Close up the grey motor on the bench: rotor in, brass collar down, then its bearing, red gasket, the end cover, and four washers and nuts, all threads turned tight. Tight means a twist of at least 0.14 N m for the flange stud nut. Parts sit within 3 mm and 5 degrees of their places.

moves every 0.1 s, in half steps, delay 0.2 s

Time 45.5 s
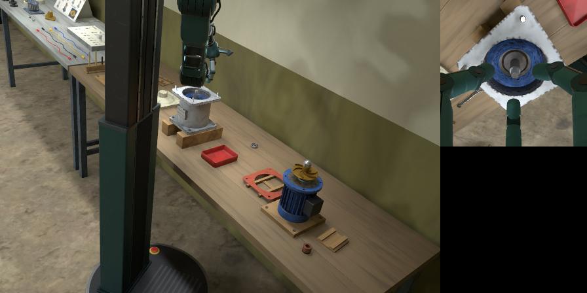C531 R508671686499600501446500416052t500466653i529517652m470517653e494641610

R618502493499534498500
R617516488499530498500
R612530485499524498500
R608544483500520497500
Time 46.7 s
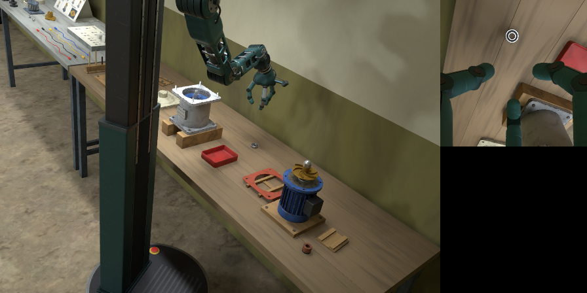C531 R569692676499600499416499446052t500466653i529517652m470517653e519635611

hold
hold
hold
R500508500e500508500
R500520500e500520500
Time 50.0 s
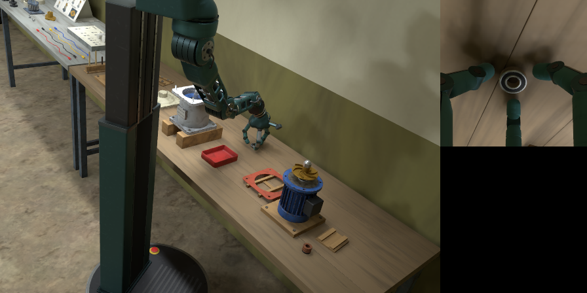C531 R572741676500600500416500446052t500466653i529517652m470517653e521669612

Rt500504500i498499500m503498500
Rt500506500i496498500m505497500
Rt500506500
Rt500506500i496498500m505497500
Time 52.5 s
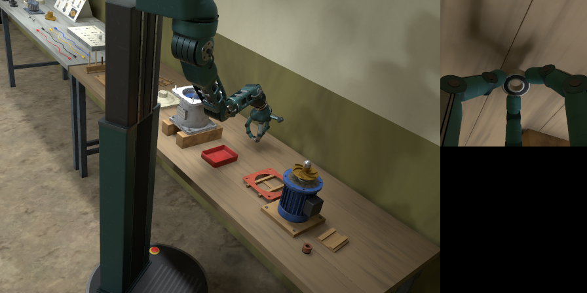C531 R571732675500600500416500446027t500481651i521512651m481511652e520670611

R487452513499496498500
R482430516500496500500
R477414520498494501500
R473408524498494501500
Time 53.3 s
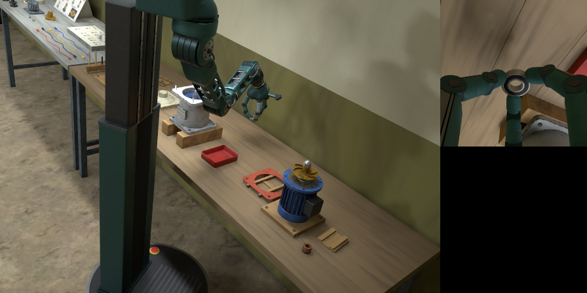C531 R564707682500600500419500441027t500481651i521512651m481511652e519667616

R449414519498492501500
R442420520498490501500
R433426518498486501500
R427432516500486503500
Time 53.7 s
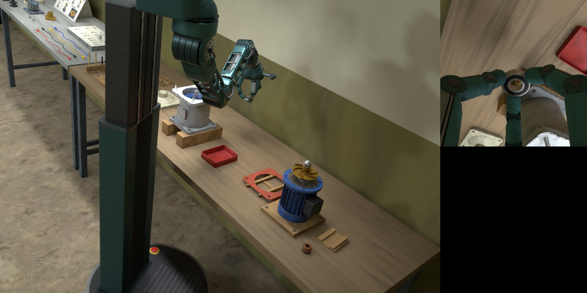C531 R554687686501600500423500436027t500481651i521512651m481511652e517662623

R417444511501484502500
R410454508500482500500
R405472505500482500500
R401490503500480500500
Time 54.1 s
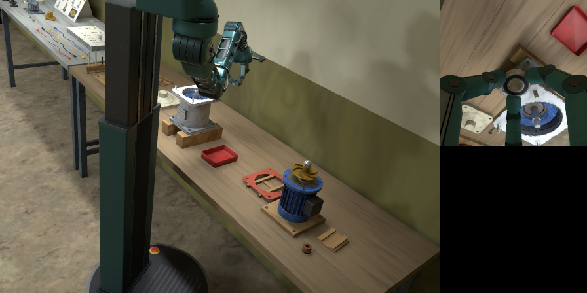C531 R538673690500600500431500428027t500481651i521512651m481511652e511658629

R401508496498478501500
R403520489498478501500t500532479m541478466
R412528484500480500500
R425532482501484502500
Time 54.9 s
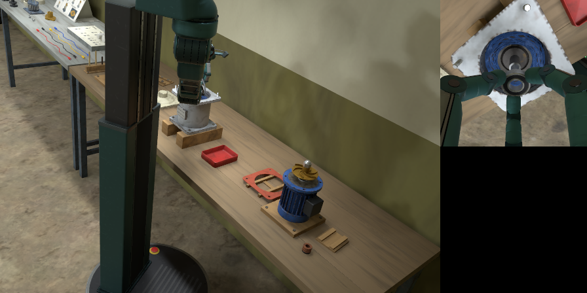C531 R501676686501600500453501412027t500481651i521512651m481511652e492666625

R500500500i459478467m541478465
Ri459478467m541478466
R500500500i459478467m541478466
R501510502502500499500i459478467m541478466
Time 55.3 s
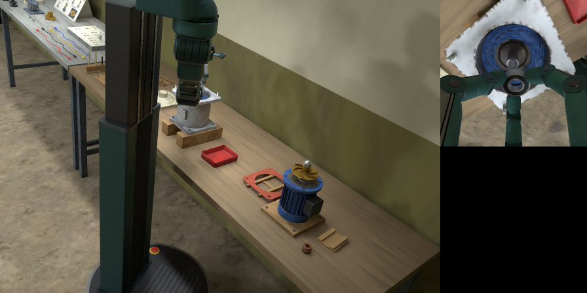C531 R499677686500600500455500411027t500481651i521512651m481511652e491666624

R501522502i459478467m541478466
R500530503503500500500i459478467m541478466
R501532504i459478467m541478466
R500528503i459478467m541478466
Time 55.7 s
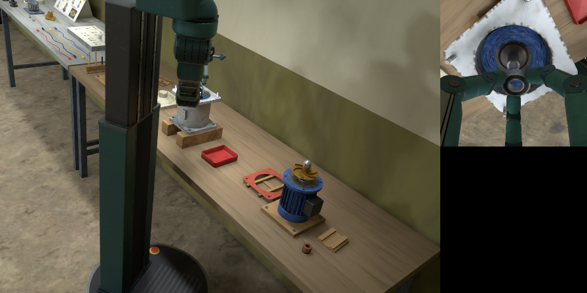C531 R499678686501600500454500411027t500481651i521512651m481511652e491667622

R500520500i459478467m541478466
R500516500i459478467m541478466
R500516500i459478467m541478466
R500516500i459478467m541478466
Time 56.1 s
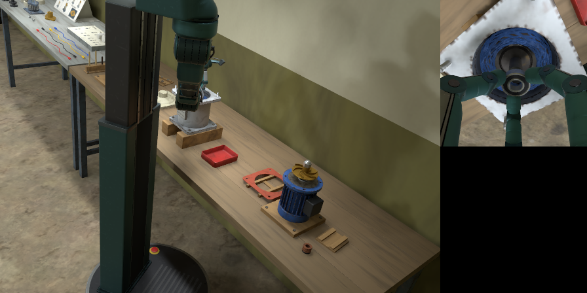C531 R499685687500600501455501411027t500481651i521512651m481511652e491670619

R502518499i459478467m541478466
R502514499i459478467m541478466
R502510499i459478467m541478466
Ri459478467m541478466
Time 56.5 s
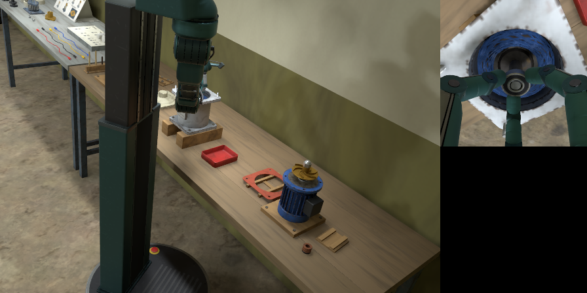C531 R499689687500600501455501411027t500481651i520512651m481511652e492671618

Ri459478467m541478466
Ri459478467m541478466
Ri459478467m541478466
R500502500t500525486i467482478m534482477
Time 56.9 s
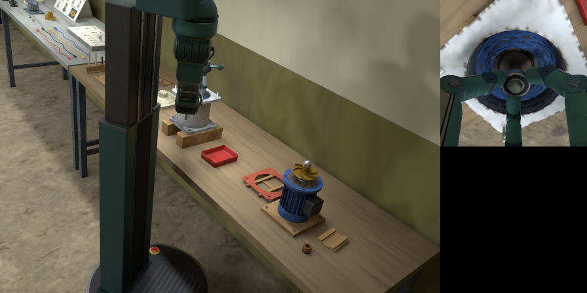C531 R499690687500600501454501411027t500481651i520512651m481511652e492672617

Rt500509496i487493494m513493494
Rt500499500i500500501m500500501
Rt500499500i501500500m499500500
Rt500499500i501501500m499501500
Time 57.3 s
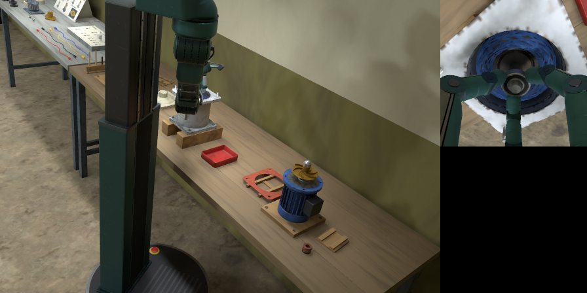C531 R499690687500600501454501411028t500480652i521512652m480511652e491672617

Rt500499499i501501499m499501499
Rt500493500i505503500m496502500
Rt500488500i509505500m492505500
Ri507504501
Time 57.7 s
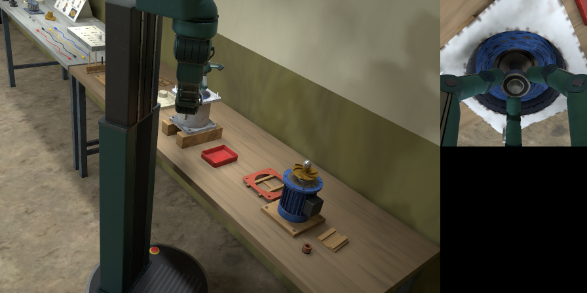C531 R499690687500600501454501411033t500478652i523513652m478513652e492672617

R500498500t500495500i503502500m496502500
R500496500i499500500
R500486500
R500472500
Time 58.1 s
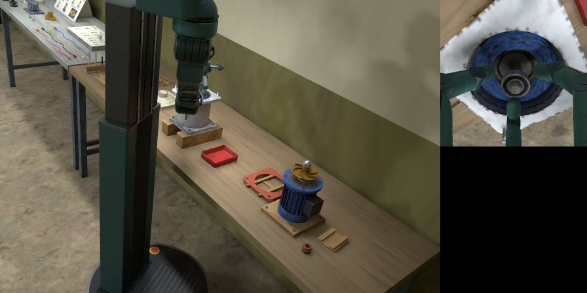C531 R499690687500600501454501411051t500467652i530517652m471517652e492672617

R500450500
R500436500
R500444500
R500462500
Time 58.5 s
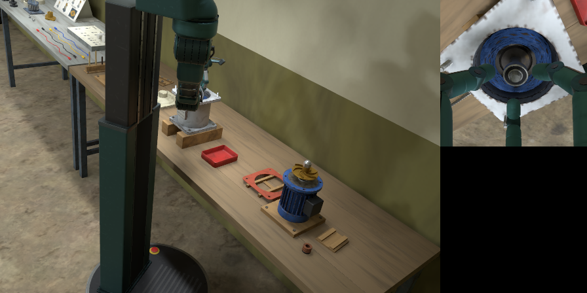C531 R499684687500600502454501411050t500467652i529517652m471517652e491670620

R499482498
hold
R500500500
hold
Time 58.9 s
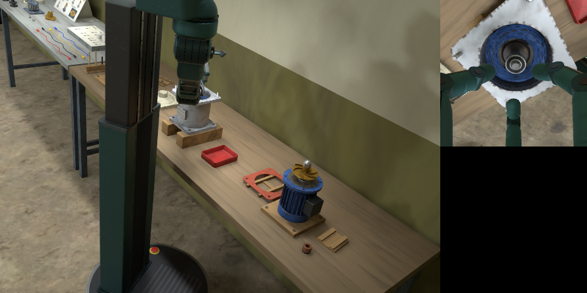C531 R499675687500600502454501411050t500467652i529517652m471517652e491666624

Rt500499500
Rt500492503i506504502m494504502
Rt500477505i521512504m480512504
Rt500461503i535520503m465520503
Rt500461498i537521498m463521498
Rt500472496i526515496m474515496
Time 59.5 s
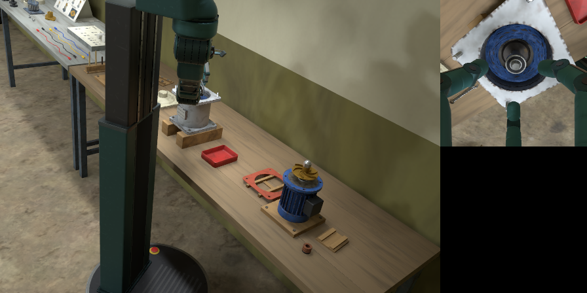C531 R499675687500600501454501411078t500452656i541524656m459524656e491666625

Rt500486496
Rt500494498
hold
hold
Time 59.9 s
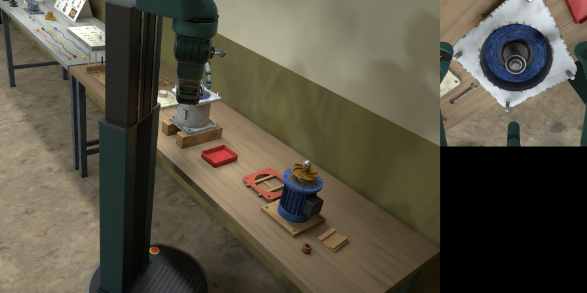C531 R499675687500600501454501411148t500417653i572542653m428542653e491666625

R500498500
R500490500e499492498
R500476500e499478498
R500462500e499464498
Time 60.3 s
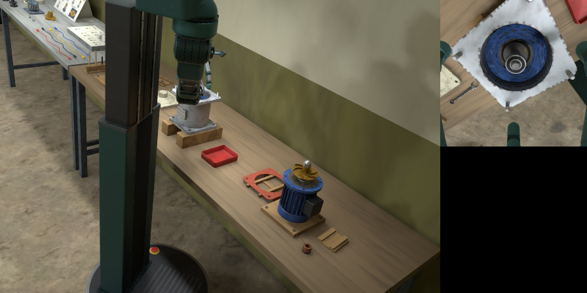C531 R499675687500600501454501411148t500415652i573542653m427542653e491666625

R500452497e500456503
R500446497e499454506
R500452500e500456503
R501458502e500458500
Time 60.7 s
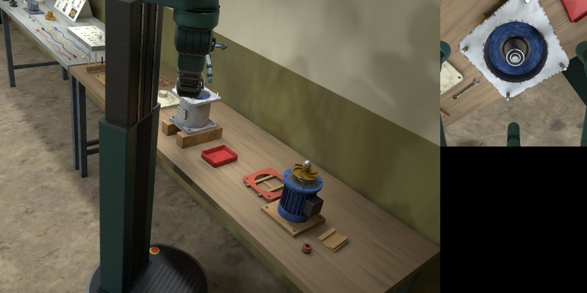C531 R499666686500600501455501411148t500415652i573542653m427542653e491658625

R500462500e499460498
R500460500e499460498
R500460500e499460498
R500466500e499464496
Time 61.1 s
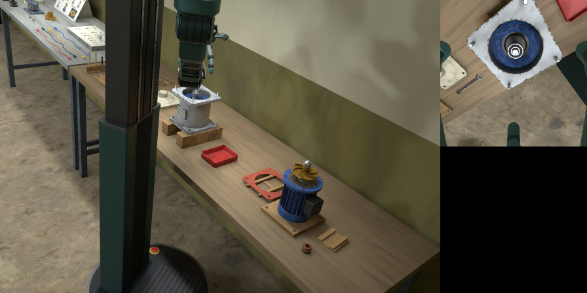C531 R499656687500600501454501411148t500415652i573542653m427542653e491649625

R500480500e500476493
hold
hold
hold
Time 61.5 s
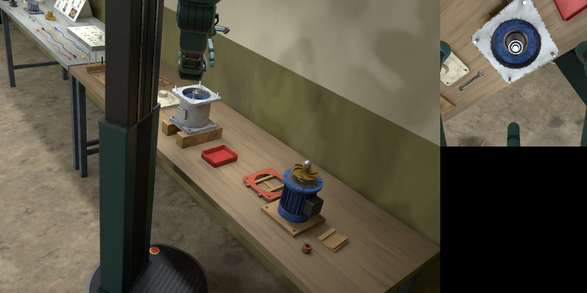C531 R499650687500600502454501411148t500415652i573542653m427542653e491641625

hold
hold
R512498493500506500500t500507501i495497500m505497500
R529500485500512500500t500513501i491495500m509495500
R551508471500520500500t500513500i490494499m509495499
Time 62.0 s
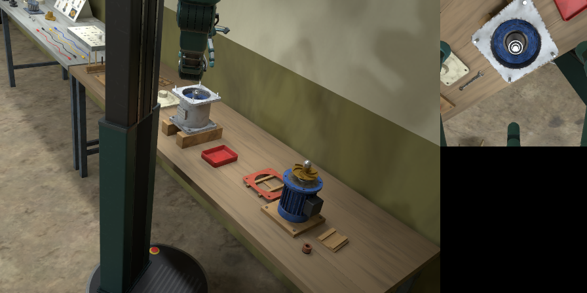C531 R499651687500600501454501411148t500415652i573542653m427542653e491641625

R570516454499528498500t500509499i491495499m508495499
R580526433497534500500t500505499i491495499m509495499
R581534422497538500500t500504500i489494500m510494500
R579536416497540500500t500505500i489494500m510494500
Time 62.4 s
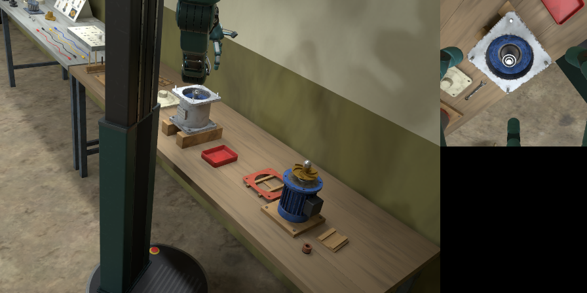C531 R507652682500600501445502417128t500429653i563536653m437537653e496644621

R577534413497540500500t500506500i489493500m511494500
R576534411499540498500t500508500i489494500m510494500
R573532411499542498500t500508500i489494500m510494500
R573528408497544500500t500509500i489494495m510494497
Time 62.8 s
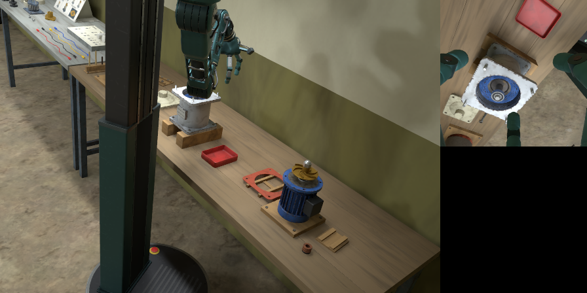C531 R527660663500600500421500439103t500436652i549528652m450529652e502651609

R572526407497546500500t500509500i490494491m510494493
R571524405499548498500t500509500i490494487m510494490
R570522404499548498500t500510500i491495489m511494487
R567520403500548500500t500512493i496498493m504498493
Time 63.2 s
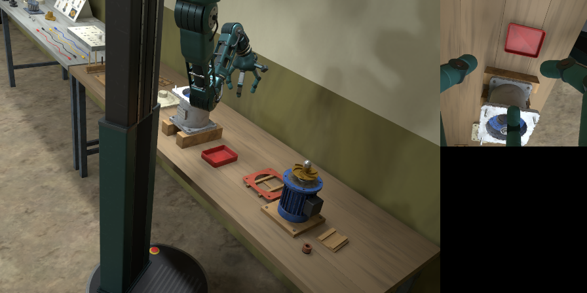C531 R543666643500600499405500468075t500446652i535520648m463522650e506657597

R566518402500550500500t500512489i497498497m503498494
R564514400499552498500t500511486m502499498
R563514398499552498500t500510493i496498498m504498497
R562512397499550498500t500511499i487492493m514492493
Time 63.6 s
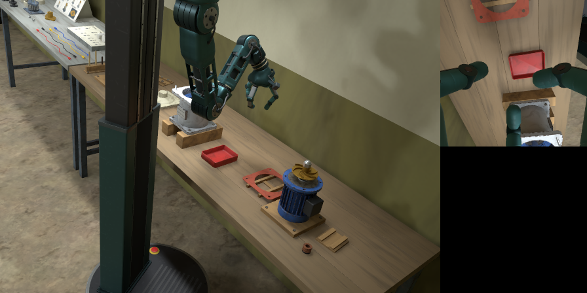C531 R558671622499600500400499505053t500461646i527516637m471517638e509659587

R559512396499550498500t500498502i501500500m501500500
R551510403499546498500t500499497i502501501m499501501
R543506414499540498500i507504503m494504503
R531502438499528498500
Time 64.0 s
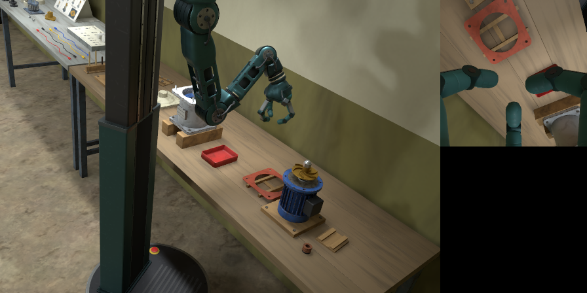C531 R571674599499600500409499542033t500472641i520511633m480511633e513660580

R519500463499516498500i502501501
R509500483
R502500496500502500500
hold
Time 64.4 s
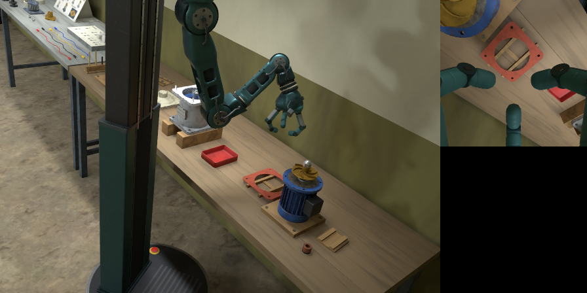C531 R578675585500600501421500561044t500469637i526515636m474515636e517659577

hold
R498510507500506500500
R491524515501516502500
R477548525502530503500
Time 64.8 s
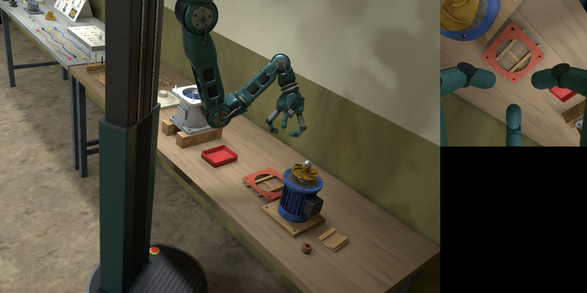C531 R579675584500600501422499562044t500469637i526515636m474515636e517659577

R464570532504542502500
R454594525500550497500
R453610514496552495500
R461618502495552496500
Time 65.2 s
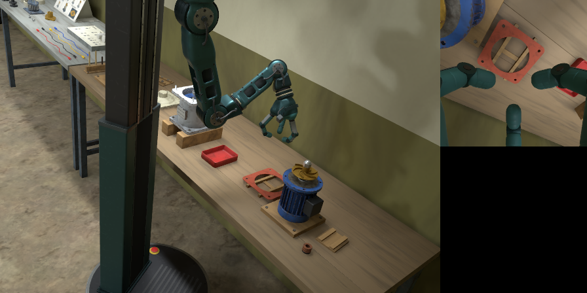C531 R574685589499600503436497577044t500469637i526515636m474515636e512660577

R476620495496550498500
R490616493500542500500
R501606494503532500500
R505576496504520502500
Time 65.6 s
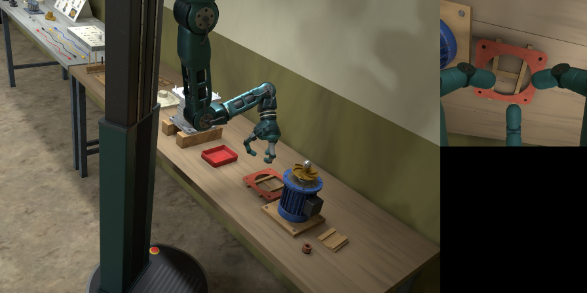C531 R566710590502600499470502595044t500469637i526515636m474515636e504662574

R502546499501510502500
R500520500500504500500
hold
hold
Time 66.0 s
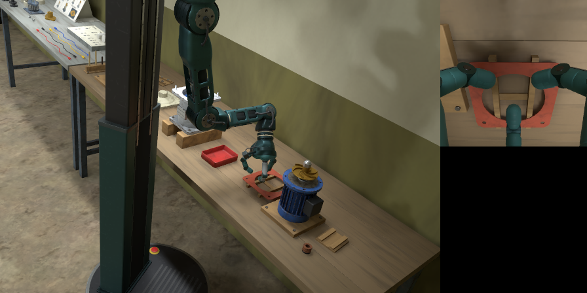C531 R566727589500600500486500599044t500469637i526515636m474515636e506662575

R500508500
R500520500
R500536500
R500548500
